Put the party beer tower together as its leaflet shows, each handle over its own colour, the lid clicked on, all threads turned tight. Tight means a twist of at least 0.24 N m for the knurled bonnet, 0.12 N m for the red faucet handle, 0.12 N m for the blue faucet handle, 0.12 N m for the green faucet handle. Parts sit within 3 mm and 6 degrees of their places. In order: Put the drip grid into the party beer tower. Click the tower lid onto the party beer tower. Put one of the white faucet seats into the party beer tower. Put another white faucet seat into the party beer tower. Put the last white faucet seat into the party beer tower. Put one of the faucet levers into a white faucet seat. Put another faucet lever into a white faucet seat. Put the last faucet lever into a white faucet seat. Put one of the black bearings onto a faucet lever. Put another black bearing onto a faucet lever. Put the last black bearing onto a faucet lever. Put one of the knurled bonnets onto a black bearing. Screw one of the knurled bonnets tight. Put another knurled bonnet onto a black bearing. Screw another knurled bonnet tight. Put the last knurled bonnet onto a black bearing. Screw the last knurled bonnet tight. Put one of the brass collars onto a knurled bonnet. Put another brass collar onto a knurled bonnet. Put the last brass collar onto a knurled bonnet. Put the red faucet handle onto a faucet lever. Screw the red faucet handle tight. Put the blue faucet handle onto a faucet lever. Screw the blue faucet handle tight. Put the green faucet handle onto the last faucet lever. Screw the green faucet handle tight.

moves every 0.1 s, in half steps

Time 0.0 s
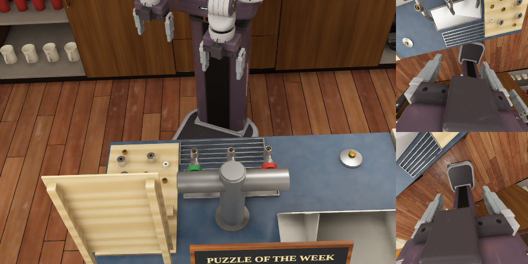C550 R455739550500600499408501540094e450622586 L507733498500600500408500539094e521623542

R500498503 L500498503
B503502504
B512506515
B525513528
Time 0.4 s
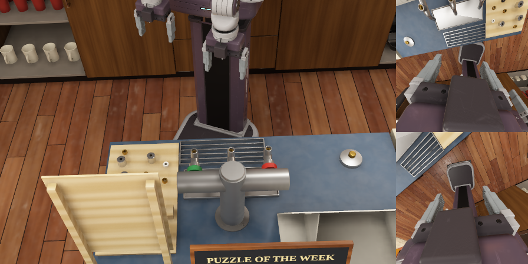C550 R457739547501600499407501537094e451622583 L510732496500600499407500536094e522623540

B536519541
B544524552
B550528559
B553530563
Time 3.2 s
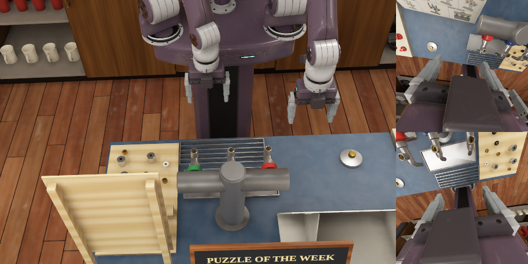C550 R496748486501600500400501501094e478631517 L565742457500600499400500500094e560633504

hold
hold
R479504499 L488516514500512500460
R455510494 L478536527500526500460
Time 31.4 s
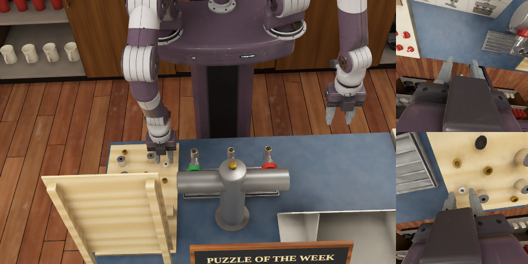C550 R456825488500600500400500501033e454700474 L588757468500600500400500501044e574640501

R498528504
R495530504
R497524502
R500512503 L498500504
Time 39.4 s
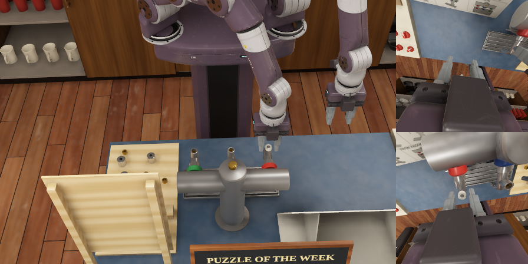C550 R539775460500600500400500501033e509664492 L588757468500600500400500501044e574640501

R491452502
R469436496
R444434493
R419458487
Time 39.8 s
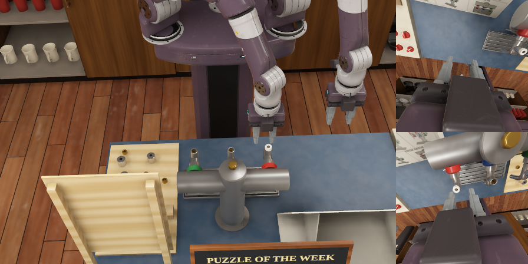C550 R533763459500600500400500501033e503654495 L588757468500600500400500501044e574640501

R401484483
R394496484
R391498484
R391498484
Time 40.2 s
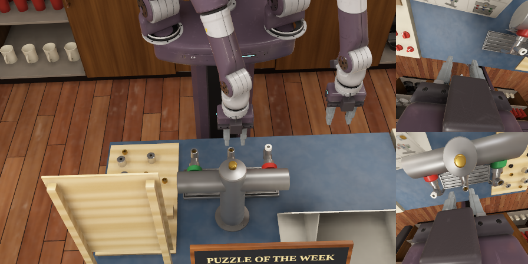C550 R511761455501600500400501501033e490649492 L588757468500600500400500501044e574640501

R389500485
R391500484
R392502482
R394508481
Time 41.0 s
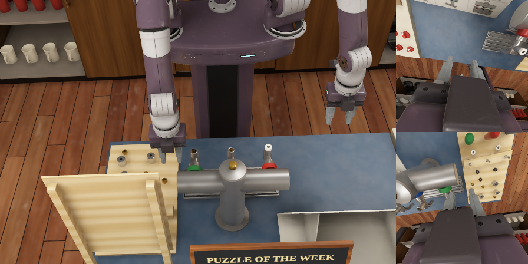C550 R466767444500600500400500501033e465652483 L588757468500600500400500501044e574640501

R433574463
R448584462
R460592465498500501500
R471598469
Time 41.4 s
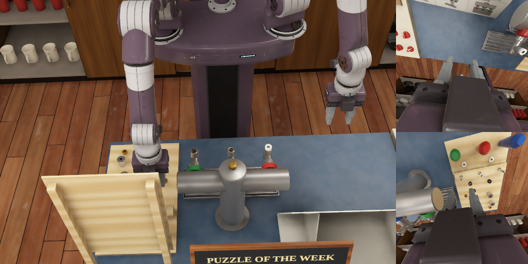C550 R454785436500600501400500501033e457669472 L588757468500600500400500501044e574640501

R476602473496500501500
R481604479487500500500
R486606483477500500500
R492602486472500499500
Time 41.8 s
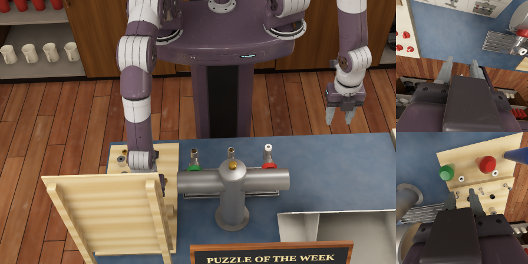C550 R450808430500600493400500501033e454689467 L588757468500600500400500501044e574640501

R498594491470500501500
R498572494476500501500
R497548500484500502500
R498524501491500502500
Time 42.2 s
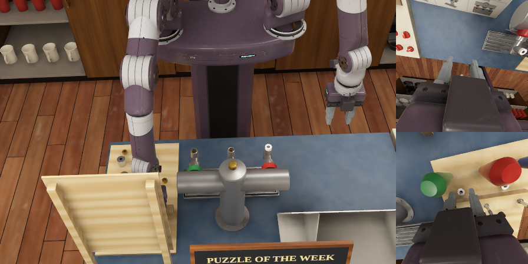C550 R450824429500598478400500501033e453704470 L588757468500600500400500501044e574640501

hold
R500500500497500500500
hold
hold
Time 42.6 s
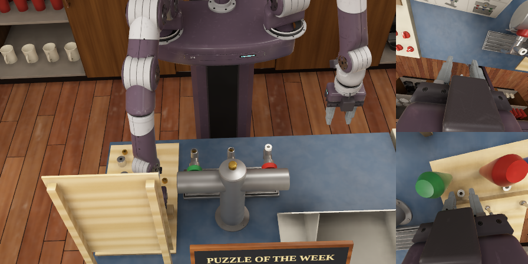C550 R450825428500597476400500501033e454706472 L588757468500600500400500501044e574640501

hold
hold
hold
R502498503
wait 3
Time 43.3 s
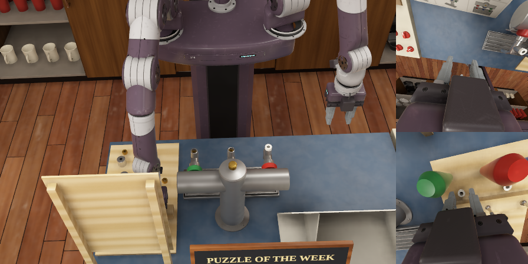C550 R450825429500597476400500501033e454706472 L588757468500600500400500501044e574640501

R504512505
R506522505
R504524505
R501520502
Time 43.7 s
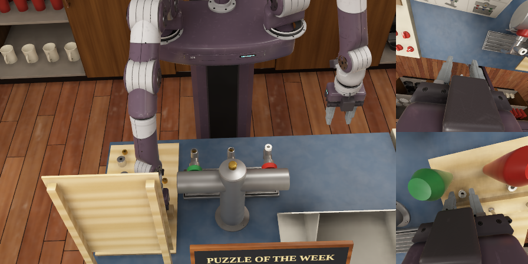C550 R451829429500597476400500501033e454710472 L588757468500600500400500501044e574640501

R501512502
hold
hold
R500498503
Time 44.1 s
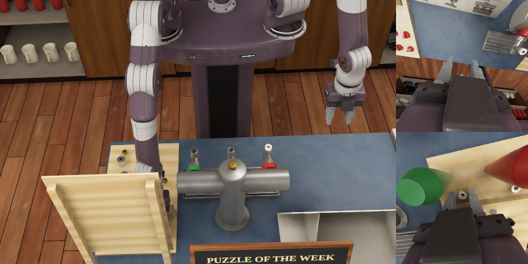C550 R451831429500597476400500501033e455712472 L588757468500600500400500501044e574640501

R500498503500500500467
hold
hold
hold
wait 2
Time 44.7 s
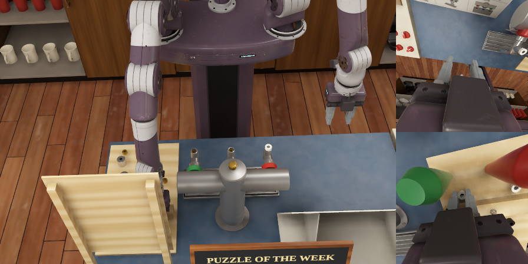C550 R451831429500597476400500501018e455712472 L588757468500600500400500501044e574640501

R500476503
R500450503502500499500
R501428502510500500500
R502412506520500500500
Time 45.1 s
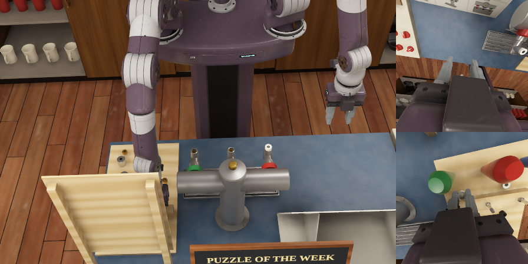C550 R451819429500598480400500501018e454702469 L588757468500600500400500501044e574640501

R503400513527500499500
R500394513528500501500
R503390513524500502500
R507390512517498499500
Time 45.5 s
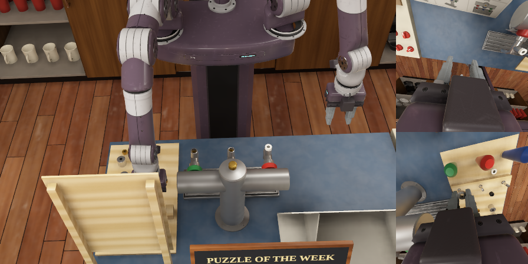C550 R452796431500600497400500500018e456681467 L588757468500600500400500501044e574640501

R511400511510482500500
R515410509506464501500
R521420511503446500500
R529430515502434499500
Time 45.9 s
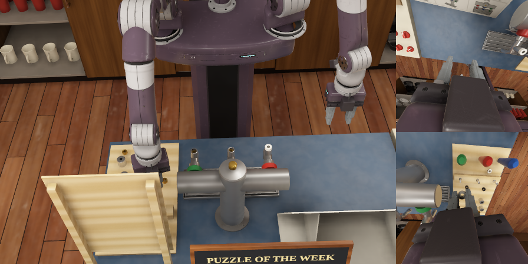C550 R456778434500600499405500469018e458665473 L588757468500600500400500501044e574640501

R543442522502430499500
R557450531502430499500
R574460539502430499500
R586472545502432499500
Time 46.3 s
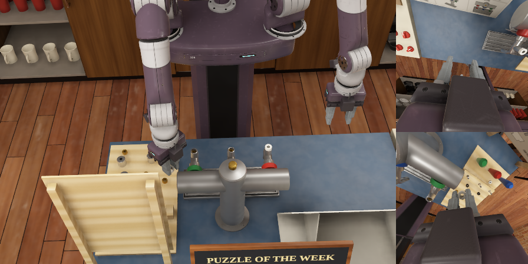C550 R470768440500600500433500426018e466655479 L588757468500600500400500501044e574640501

R594484549502436499500
R596492549500438497500
R598496551501436489500
R601498551501434479500
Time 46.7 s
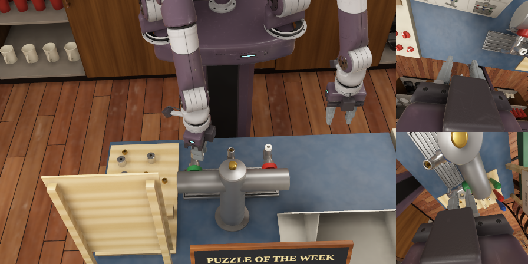C550 R492767451504600500475501403018e478651485 L588757468500600500400500501044e574640501

R599500549502436473500
R591500546499440470500
R571502536498452474500
R550502525498468481500
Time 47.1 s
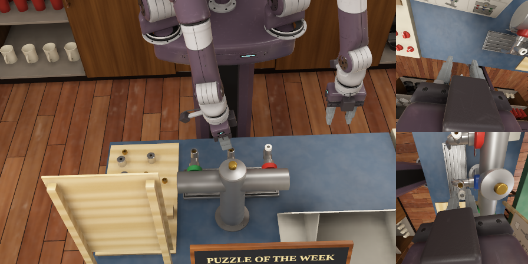C550 R509768459520598504515501401018e484651489 L588757468500600500400500501044e574640501

R527500515499482488500
R509498505
hold
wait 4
R500500503
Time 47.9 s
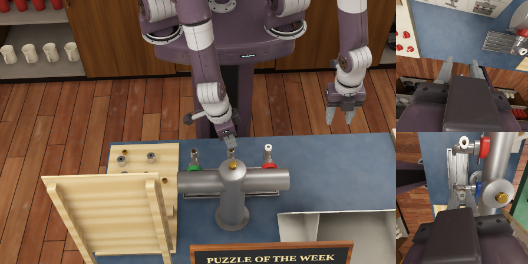C550 R512768460524597505520500402018e485652489 L588757468500600500400500501044e574640501

R500504503
R498508501
R498508501
R498508501
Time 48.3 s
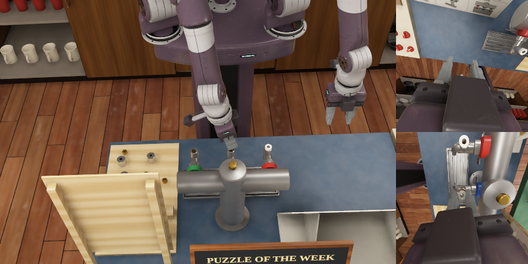C550 R512769460524597505520500402018e485653488 L588757468500600500400500501044e574640501

R498508501
R498508501
R498508501
R500508503
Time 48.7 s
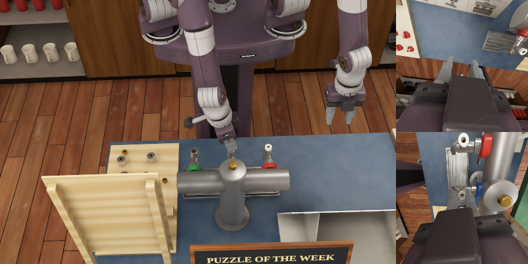C550 R512771460524597505520500402018e486655487 L588757468500600500400500501044e574640501

R500510503
R498510501
R498508501
R498508501
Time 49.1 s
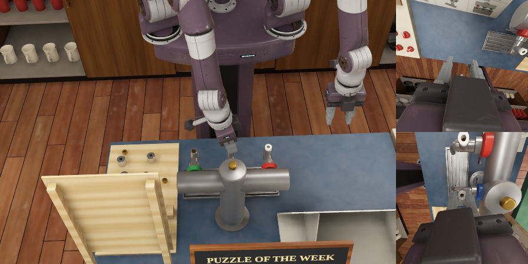C550 R512774460524597505520500402018e486656486 L588757468500600500400500501044e574640501

R498508501
R498512501
R500500500500500500500
R500498500
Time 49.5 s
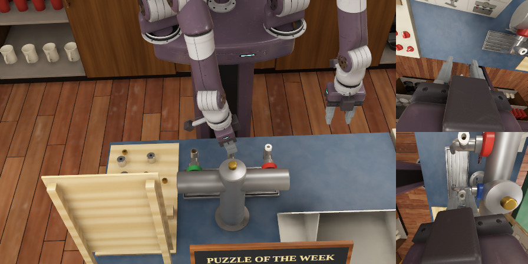C550 R512774460524597505520500402018e486657486 L588757468500600500400500501044e574640501

hold
R500498503
hold
hold
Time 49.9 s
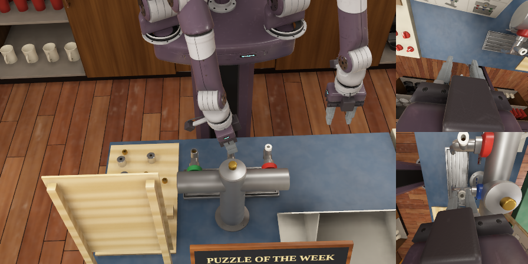C550 R512774460524597505520500402018e486657486 L588757468500600500400500501044e574640501

hold
R498500501
R497502502
R497504502
hold
R500506503
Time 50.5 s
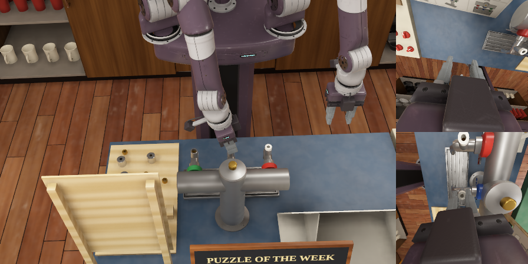C550 R512774460524597505520500402018e486657486 L588757468500600500400500501044e574640501

hold
R497504502
R498504501
R501504502
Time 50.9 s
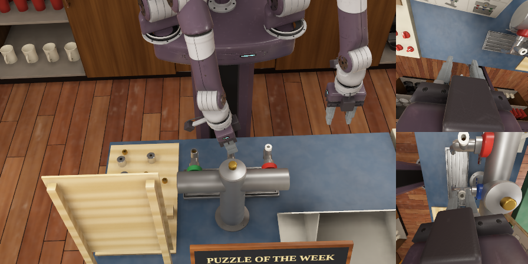C550 R512774460524597505520500402018e486657486 L588757468500600500400500501044e574640501

R498504501
R496504501
R497504502
R498504504
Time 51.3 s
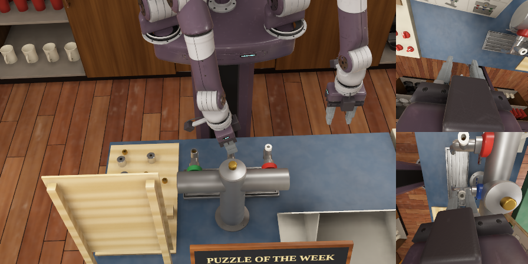C550 R512774460524597505520500402018e486657486 L588757468500600500400500501044e574640501

R499504506
R501504504
R502504506
hold
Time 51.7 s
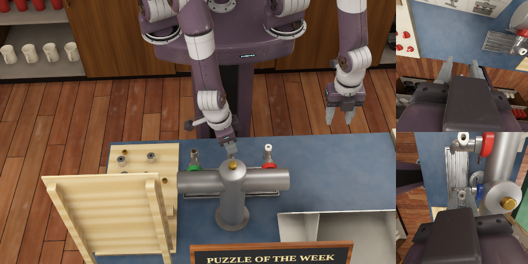C550 R512774460524597504520499402018e486657487 L588757468500600500400500501044e574640501

R504504505
R505504504
R506504501
R502504499
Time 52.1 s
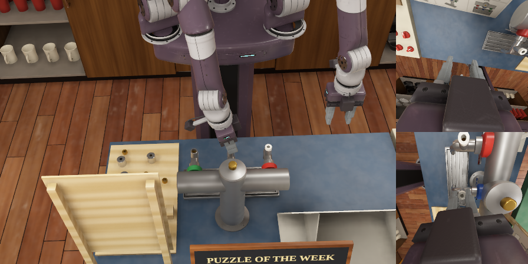C550 R512774460524597505520500402018e486657486 L588757468500600500400500501044e574640501

hold
R502504496
R501504494
R496504495
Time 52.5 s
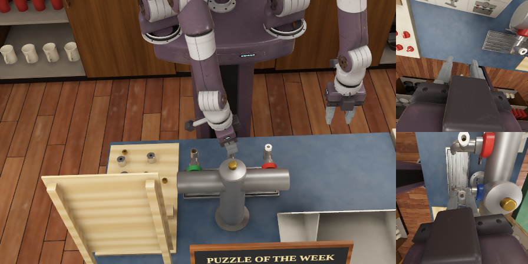C550 R512774460524597506520501402018e486657486 L588757468500600500400500501044e574640501

hold
R496504495
R495504496
R494504499
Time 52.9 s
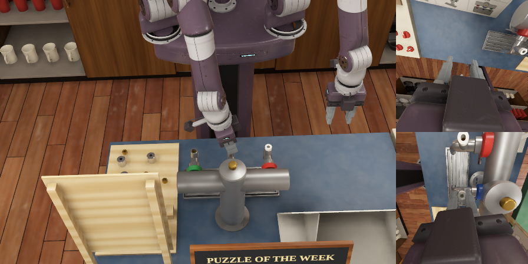C550 R512774459524597505520500402018e486657486 L588757468500600500400500501044e574640501

R493504501
R494504502
R496504505
hold
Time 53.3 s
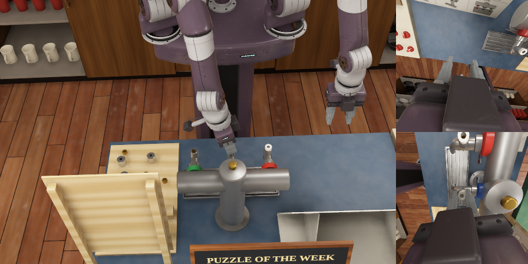C550 R512775460524597505520500402018e486657486 L588757468500600500400500501044e574640501

R498500501
R498500501
R498502501
R498504501
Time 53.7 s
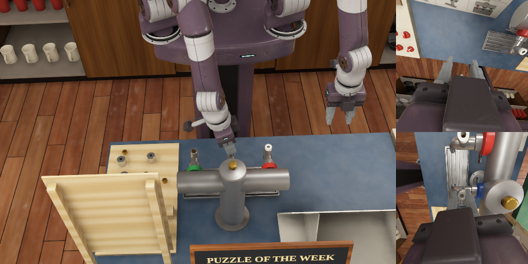C550 R511775460524597505520500402018e486657486 L588757468500600500400500501044e574640501

R498506501
hold
R498506501
hold
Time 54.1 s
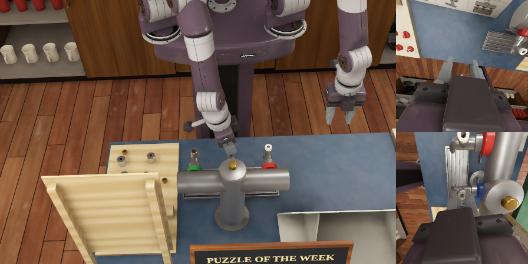C550 R512775460524597505520500402018e486657486 L588757468500600500400500501044e574640501

R498506504501500502500
R498504504
hold
hold
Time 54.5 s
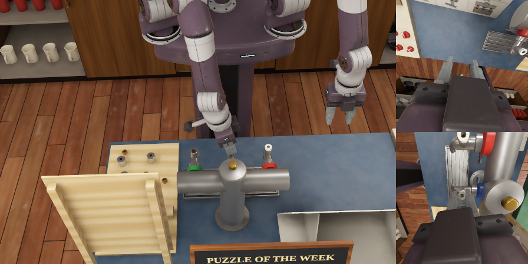C550 R512775460523597505520500402018e486657486 L588757468500600500400500501044e574640501

R497504502
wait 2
R495504504
hold
R494504505
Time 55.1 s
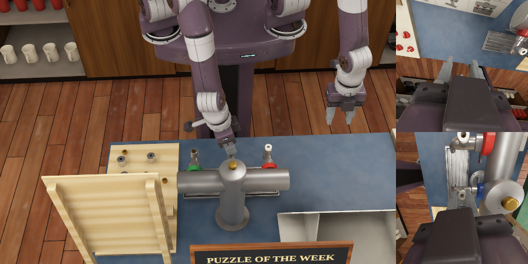C550 R512775460524597505520500402018e486657486 L588757468500600500400500501044e574640501

R495504506
R498504507
hold
R498506507
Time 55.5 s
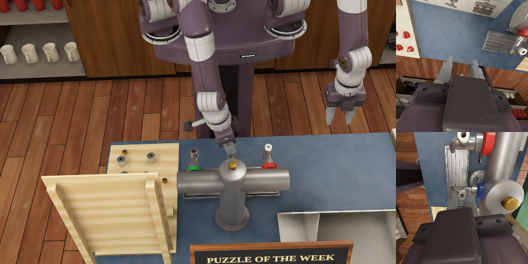C550 R512775460523597505520500402018e486657486 L588757468500600500400500501044e574640501

R499506506
R501504504
R498504504502500499500
R496504505
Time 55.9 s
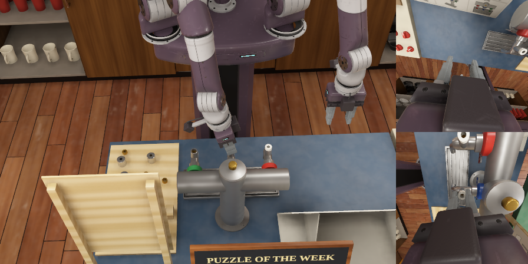C550 R512775460524597505520500402018e486658486 L588757468500600500400500501044e574640501

hold
hold
hold
R498506504
R497506502
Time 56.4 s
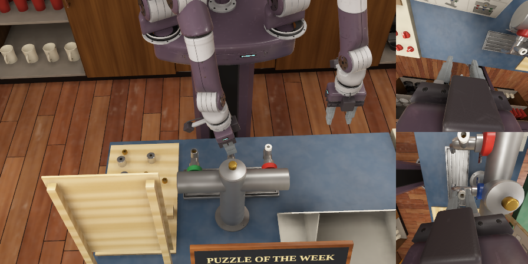C550 R512775460524597505520500402018e486658486 L588757468500600500400500501044e574640501

R497504500
R494504499
hold
R493504498
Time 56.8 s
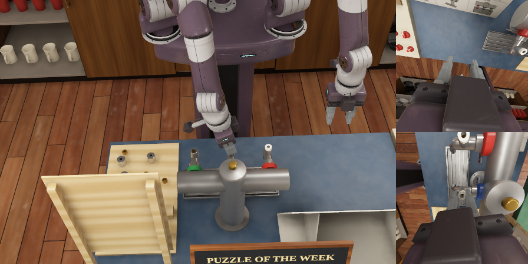C550 R512775460524597506520501402018e486658485 L588757468500600500400500501044e574640501

R492504499
R489504499
hold
R496500501500500500500
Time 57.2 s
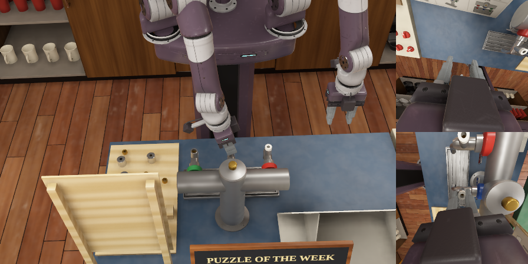C550 R512775460525597506520501402018e485658485 L589757468500600500400500501044e574640501

hold
hold
hold
hold
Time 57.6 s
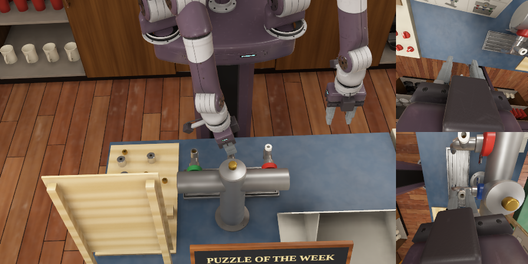C550 R512775460525597506520501402018e485658485 L588757468500600500400500501044e574640501

R498498501500500500500
hold
hold
hold
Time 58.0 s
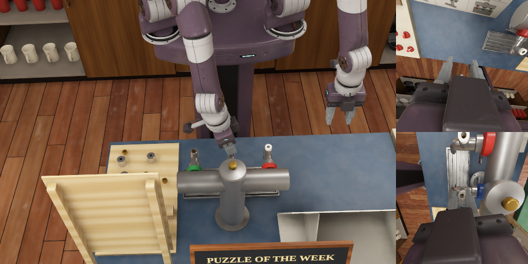C550 R512775460525597507520501402018e485658485 L588757468500600500400500501044e574640501

R497498502500500500515
hold
hold
R498500501
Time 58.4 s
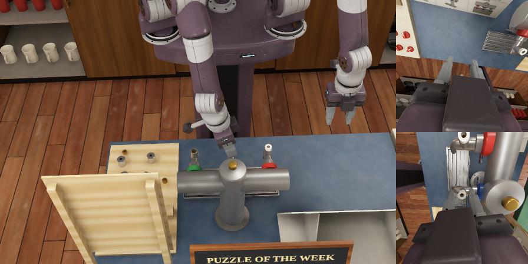C550 R512775460525597507520501402033e485658485 L588757468500600500400500501044e574640501

hold
hold
R497496502
R490482500500506500500
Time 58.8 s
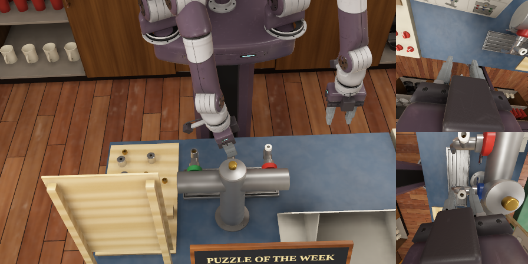C550 R511775460525597507520501402033e485658485 L588757468500600500400500501044e574640501

R478470494501512502500
R445476485502520509500
R415488475502530516500
R397496469501538524500
